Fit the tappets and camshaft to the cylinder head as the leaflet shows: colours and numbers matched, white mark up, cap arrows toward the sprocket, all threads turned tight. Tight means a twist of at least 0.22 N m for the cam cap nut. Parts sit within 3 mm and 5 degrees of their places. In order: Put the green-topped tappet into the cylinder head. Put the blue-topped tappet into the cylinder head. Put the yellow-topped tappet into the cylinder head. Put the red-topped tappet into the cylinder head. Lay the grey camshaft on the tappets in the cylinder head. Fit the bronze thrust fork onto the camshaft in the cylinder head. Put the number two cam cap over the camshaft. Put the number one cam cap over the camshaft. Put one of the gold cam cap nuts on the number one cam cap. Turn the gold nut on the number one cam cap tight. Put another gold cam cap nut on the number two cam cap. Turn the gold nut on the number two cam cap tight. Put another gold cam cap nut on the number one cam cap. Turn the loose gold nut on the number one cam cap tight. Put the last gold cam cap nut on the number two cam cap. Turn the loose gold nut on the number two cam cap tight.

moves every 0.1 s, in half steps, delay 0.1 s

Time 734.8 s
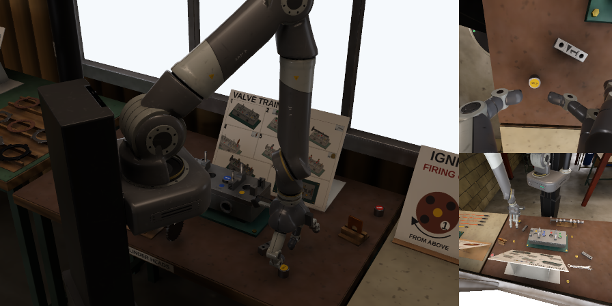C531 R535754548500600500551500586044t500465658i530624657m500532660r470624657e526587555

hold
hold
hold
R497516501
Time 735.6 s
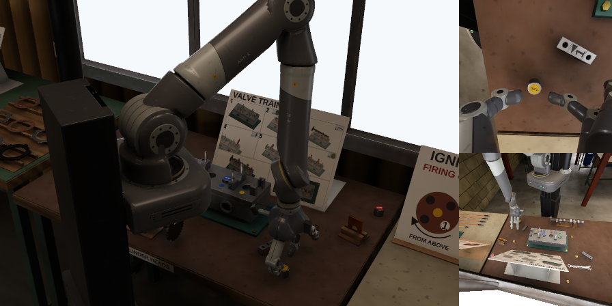C531 R535762548500600500552500585044t500465658i530624657m500532660r470624657e529596565

R500522500
R500512500
R500504500
hold
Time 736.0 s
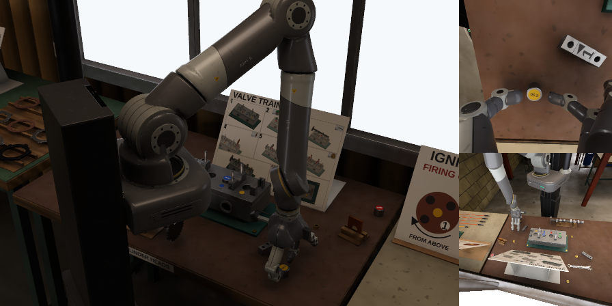C531 R535765548500600500552500585044t500465658i530624657m500532660r470624657e530600568

hold
Rt500507500m500495500
hold
Rm500495500
Rt500504500m500495500
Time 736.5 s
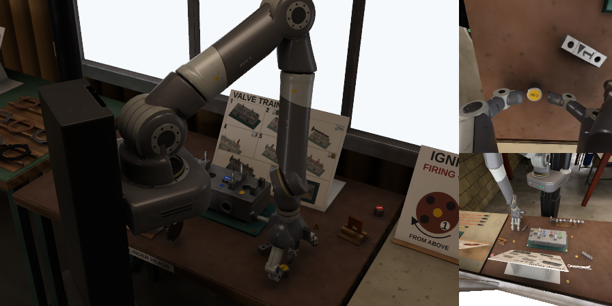C531 R534765548500600500552500585033t500471658i530624657m500528660r470624657e529600568

Rm500495500
Rt500502500m500495500
Rt500503499m500495500
Rt500504499m500495500
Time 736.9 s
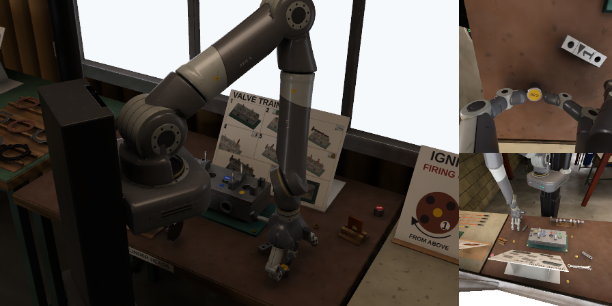C531 R534765548500600500552500585026t500473658i530624657m500523660r470624657e529600568

Rm500495500
Rt500499500m500499500
Rt500501499i500499502m500497498r500499502
Rt500502498i500497503m500495497r500497503
R500490500i500494505m500496498r500494505
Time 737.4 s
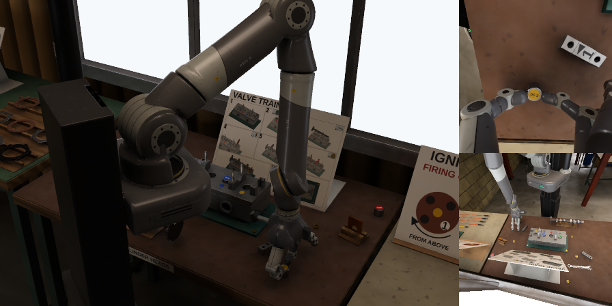C531 R534765548500600500552500585022t500474658i530624658m500520660r470624658e529599568

R500472500t500504498i500493506m500495498r500493506
R498450511i500492506m500494498r500492506
R490432525t500505498i500492506m500493497r500492506
R485426543499500502500i500492506m500492497r500492506
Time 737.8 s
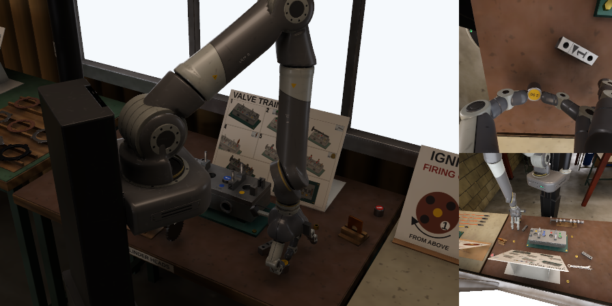C531 R534755550501600500552500585022t500474658i530614665m500519660r470614665e525588560

R479428563t500506498i500492505r500492505
R477432574i500492505r500492505
R473436579i500492505r500492505
R472436580i500492505m500491496r500492505
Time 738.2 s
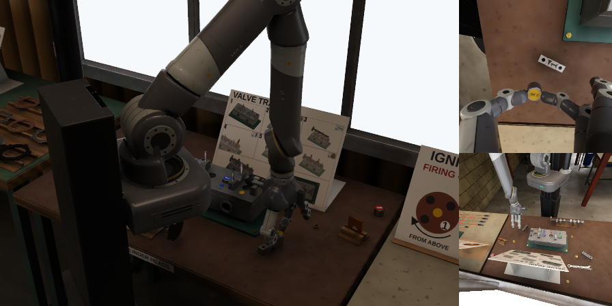C531 R529740565501600499552500585022t500475658i530605671m500520660r470605671e518575545

R472436580i500492504r500492504
R472438580
R473438583
R473442583i500497501r500497501e477482494
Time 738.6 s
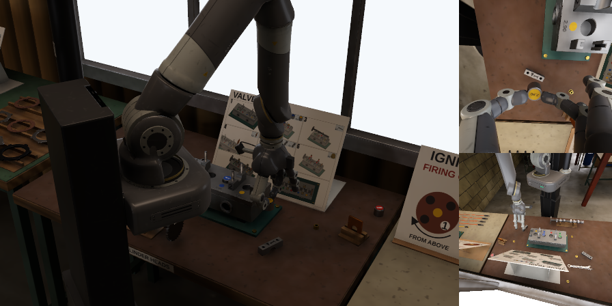C531 R523726583501600499552500585022t500475658i530597675m500520660r470597675e509568542

R472448587e485490504
R470468591
R469496595
R470524586
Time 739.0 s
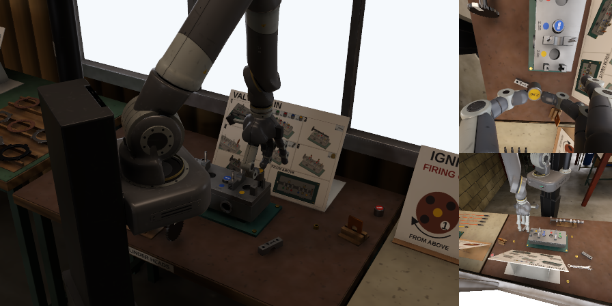C531 R516719603500600499552501585022t500475658i530595676m500520660r470595676e508568549

R477546569
R483554549
R487550533
R492540519
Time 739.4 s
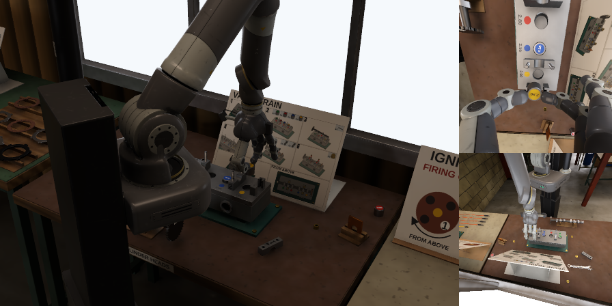C531 R512729615499600499552501585022t500475658i530595676m500520660r470595676e512577563

R498532506
R500524500
R500518500
R500514500
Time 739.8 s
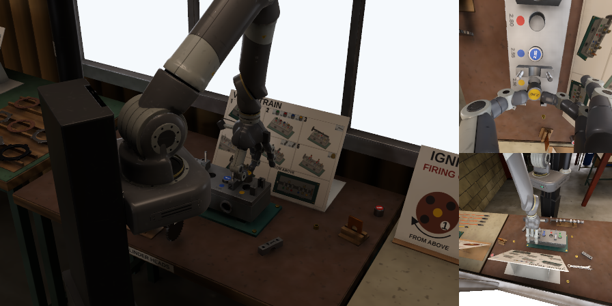C531 R512735616500600499552501585022t500475658i530595676m500520660r470595676e513580567

R501508498
R501504498
R500502500
R500502500
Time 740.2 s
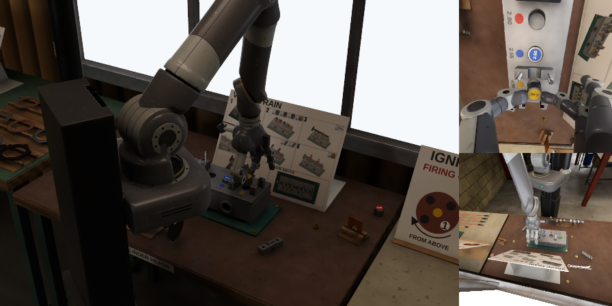C531 R512737616500600500552501585022t500475658i530595676m500520660r470595676e513581568

hold
hold
hold
R500502500
R498506499501500498500
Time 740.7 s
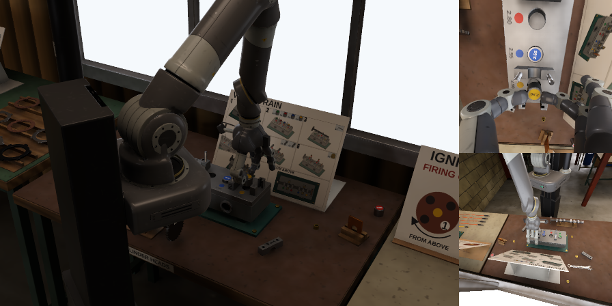C531 R512737616500600500552500585022t500475658i530595676m500520660r470595676e513581568

R499510497504500498500
R499510497504500498500
R498510496
R499510497501500498500
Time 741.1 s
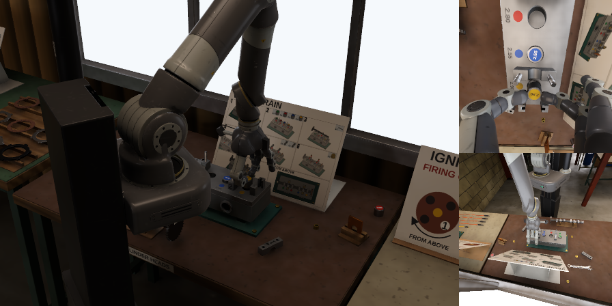C531 R512739616501600502552498585022t500475658i530595676m500520660r470595676e512582570

R500512500
R500510500
R500510500
R500510500
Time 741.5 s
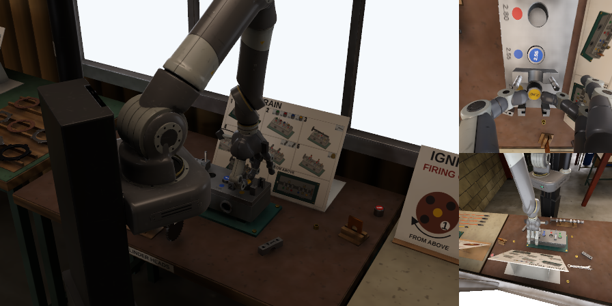C531 R512742615502600502552498585022t500475658i530595676m500520660r470595676e511583573

R500510500
R500510500
R501510498
hold
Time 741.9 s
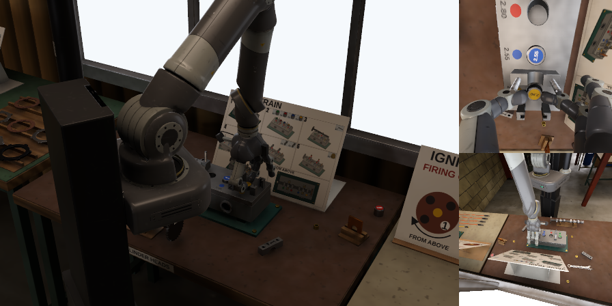C531 R512744615502600502552497585022t500475658i530595676m500520660r470595676e511584574

hold
Rt500504498m500494497
R498502499t500501499m500498499
Rt500499500m500501500
R500496500t500497500m500502500
R501480498t500496500m500504500
R502460497t500493500i500507497m500509500r500507497e505476465
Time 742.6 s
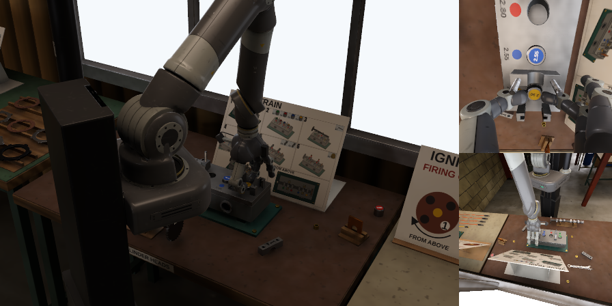C531 R512742615502600502552497585025t500473658i530595676m500521660r470595676e511583573

R512440489t500492500i500518490m500511500r500518490
R529430479i500520488r500520488
R553444461i500518488r500518488
R572464447i500513490r500513490
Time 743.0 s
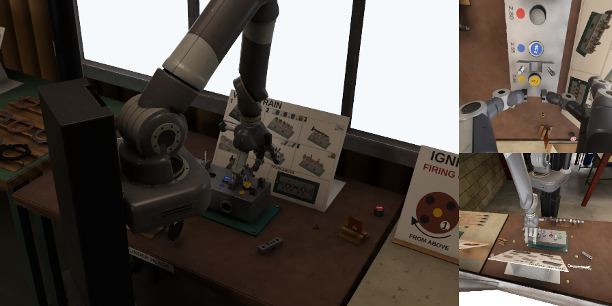C531 R518729611502600502552497585043t500466658i530615665m500532660r470615665e512575559

R585484439i500509493r500509493
R589496437499500502500i500506495r500506495
R588500439
R588500439
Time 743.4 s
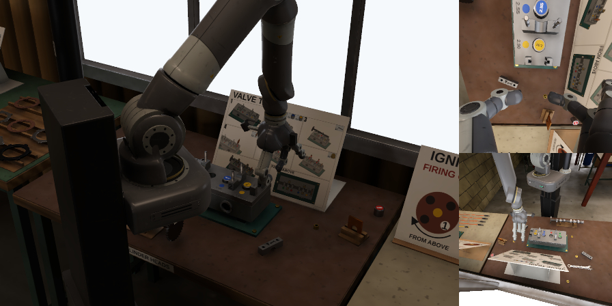C531 R537727597501600502552498585044t500465658i530624658m500532660r470624658e519575545

R590502443t500501500
R591506451e537524450
R598510470
R602516489497500501500
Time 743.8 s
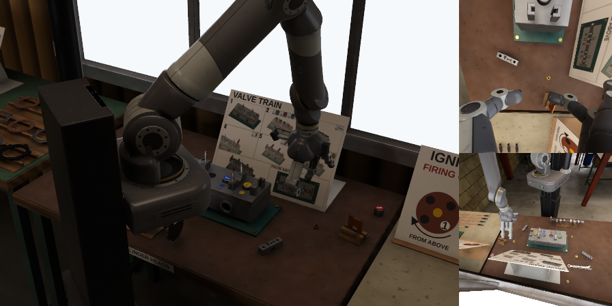C531 R557728587501600502552498585044t500465658i530624657m500532660r470624657e527580534

R599522514
R595528535
R585530553
R577530565
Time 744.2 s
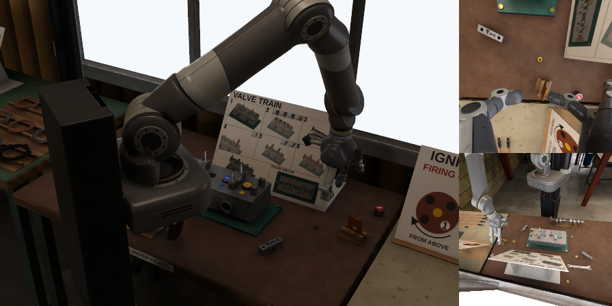C531 R576733591500600501552500585044t500465658i530624657m500532660r470624657e537594537

R573532571
R574534569e532580546
R579534566
R580534560501500498500
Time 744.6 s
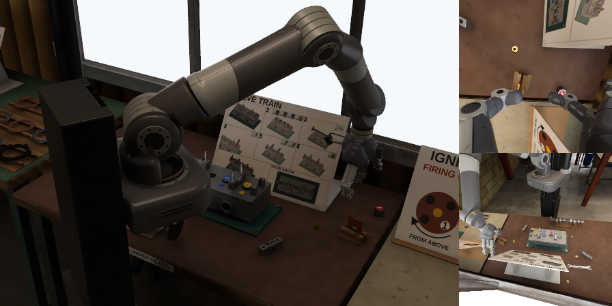C531 R595741607500600500552500585044t500465658i530624657m500532660r470624657e545612547

R576532549
R570530536499500497500
R560526522
R548522511
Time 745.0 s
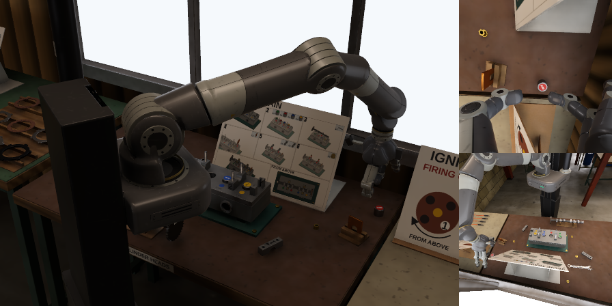C531 R610748615499600500552501585044t500465658i530624657m500532660r470624657e547631557

R528522505
R508524503
R499522502
R500516500
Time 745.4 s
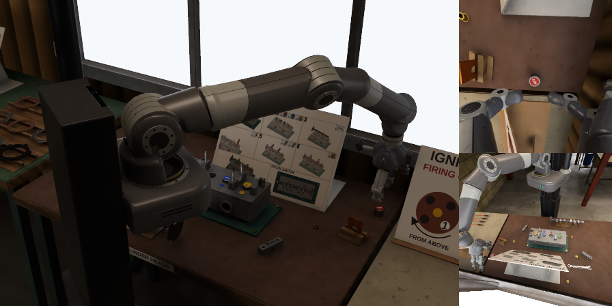C531 R614752616500600500552500585044t500465658i530624657m500532660r470624657e547638559

R502510501
R500508500
hold
R500502500
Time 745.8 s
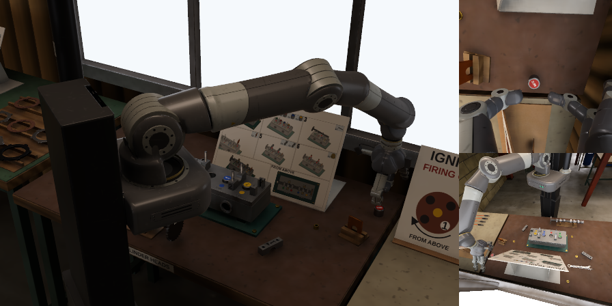C531 R614755616500600500552500585044t500465658i530624657m500532660r470624657e547639559

hold
hold
R497516501
R497530501
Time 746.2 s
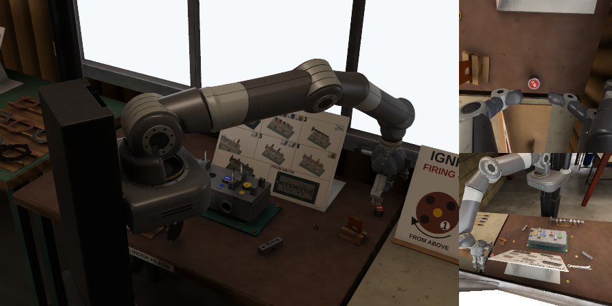C531 R614756616500600500552500585044t500465658i530624657m500532660r470624657e547640559

R497538501
R499536502
R499532502
R500522500500500500500
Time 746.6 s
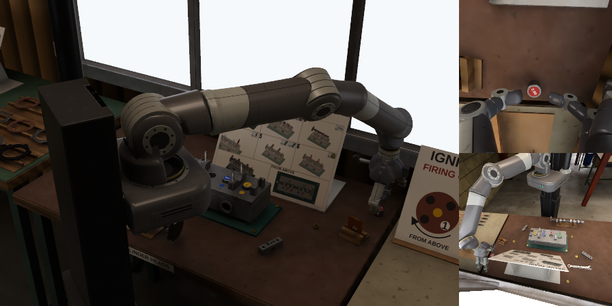C531 R613764616500600500552500585044t500465658i530624657m500532660r470624657e547647561

R500512500
hold
hold
Rt500506500m500496500
R501500498m500495500
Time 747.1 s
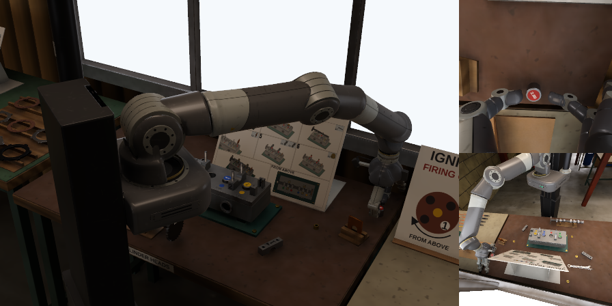C531 R613765616500600500552500585044t500466658i530624657m500532660r470624657e547648561

Rt500506500m500495500
Rt500504500m500495500
Rt500503500m500495500
Rm500495500
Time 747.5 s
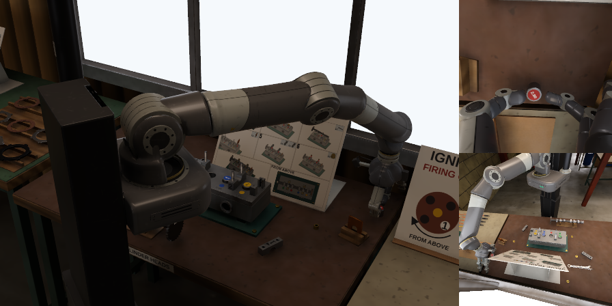C531 R613766616500600500552500585030t500472658i530624657m500525660r470624657e547648561

Rt500503500m500495500
Rt500499500m500495500
Rt500498500m500495500
Rm500495500
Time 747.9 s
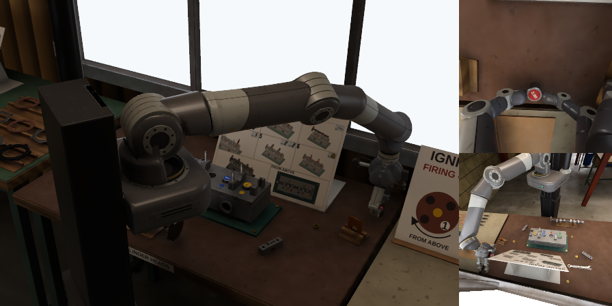C531 R613765616500600500552500585024t500473658i530624657m500520660r470624657e547648561

Rt500502499i500499501m500498499r500499501
Rt500504498i500495504m500497497r500495504
R500496500i500493506r500493506
R500480500t500505499i500492506m500496499r500492506
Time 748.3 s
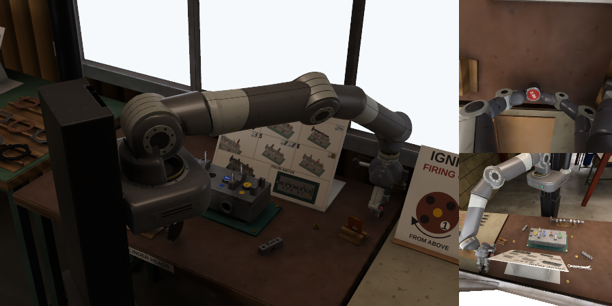C531 R613765616500600500552500585022t500473658i530620660m500518659r470620660e547648561

R498458499t500505499i500492506m500495499r500492506
R495432497t500505499i500492506m500494498r500492506e506442480
R489416495t500506498i500492505m500492496r500492505
R480406491i500492505m500491496r500492505
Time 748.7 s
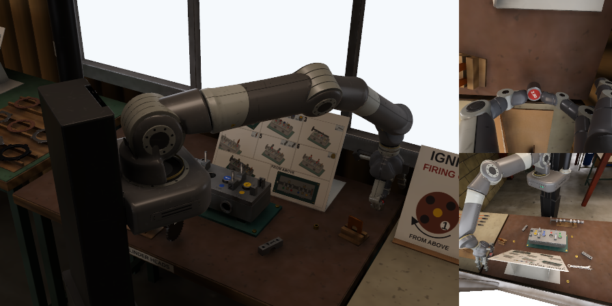C531 R612752615501600500552500585022t500474658i530611668m500519660r470611668e548635557

R466402486i500492505r500492505
R450406478i500492505r500492505
R437416472i500492505r500492505
R426430467i500493504r500493504
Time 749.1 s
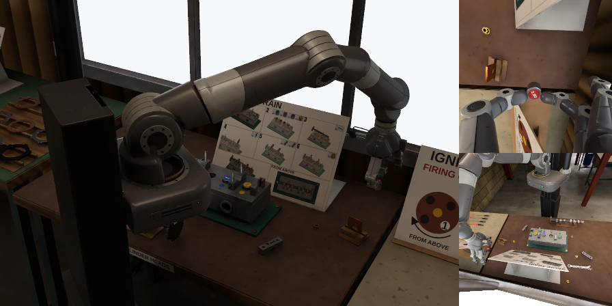C531 R604734612501600500552499586022t500474658i530602673m500519660r470602673e544611549

R417442465
R411452464e464420456
R406460460e462426457
R406466458e456428465
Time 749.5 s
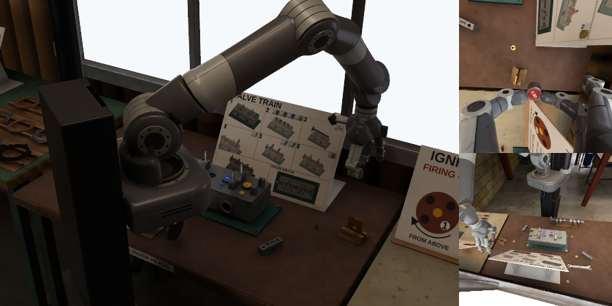C531 R583721603501600500552499585021t500474658i530597676m500519660r470597676e535592540

R404468459
R402470462
R401470464
R400472473
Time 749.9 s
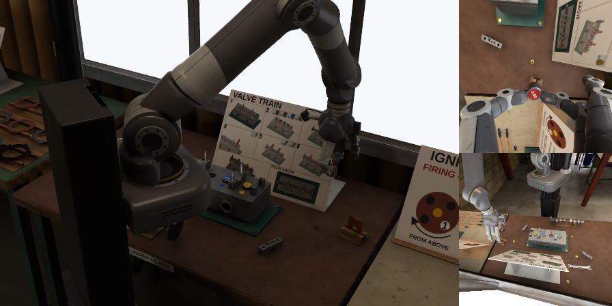C531 R562714594501600500552499585021t500474658i530597676m500519660r470597676e523576535

R397474488
R396480507
R398484522
R401488539e467482521
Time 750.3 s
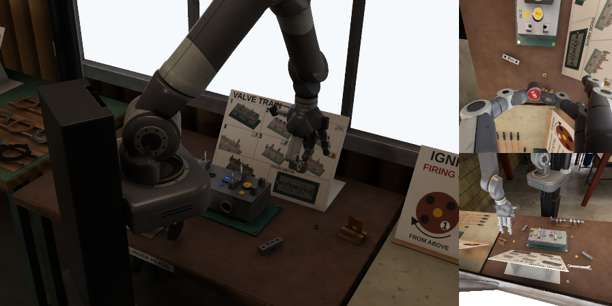C531 R542710594501600500552499585021t500474658i530597676m500519660r470597676e510567536

R408492554
R416496564
R418498570501498503500
R420500571
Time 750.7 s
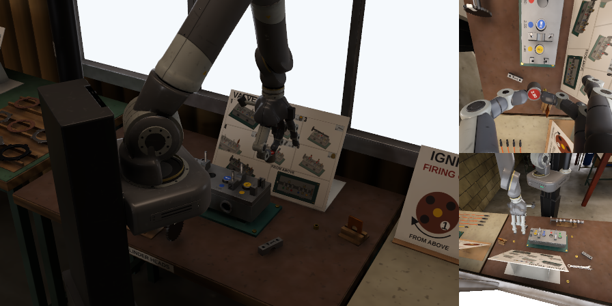C531 R520708609500600500552500586021t500474658i530597676m500519660r470597676e505565544

R419504569
R418514567
R418526563
R421542555
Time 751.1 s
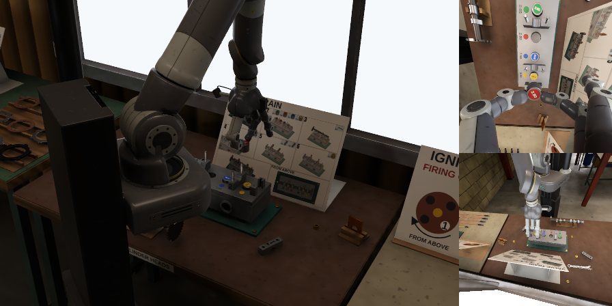C531 R502712623500600500551500586021t500474658i530597676m500519660r470597676e503569558

R426552544
R435560531e496536567
R446562519e496536560
R462556510e492530550
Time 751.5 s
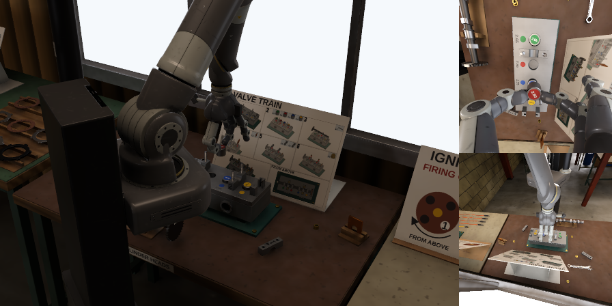C531 R488725631500600499552501586021t500474658i530597676m500519660r470597676e502577573

R472546505e490524539
R484534502e495518528
R496528499e499514519
R503520499e500512514
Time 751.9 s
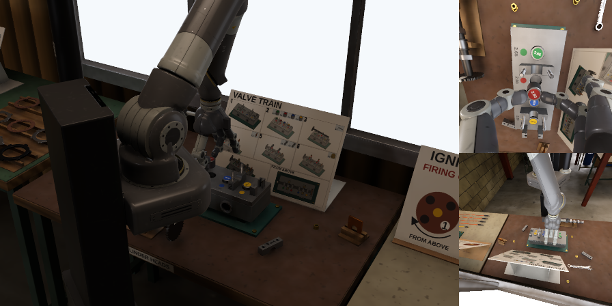C531 R484733632500600500551500586021t500474658i530597676m500519660r470597676e501581580

R501516498e500510510
R500510500e500506507
R500508500e499504504
Re499502502
